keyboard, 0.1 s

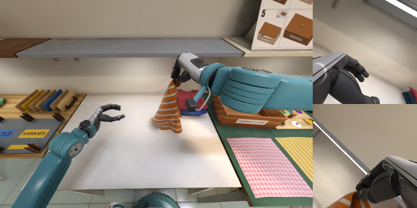R 69 200 333, -24 77 59, -29 -63 72, 0, tips 13 40 125, 22 50 126, 4 48 124. L -177 387 324, 80 36 48, 51 0 -86, 47, tips 15 -15 124, 21 -78 126, 4 -78 126. Base. Head 0 46. Camera 1337, 0 72 70, 100 0 0

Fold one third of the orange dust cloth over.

-
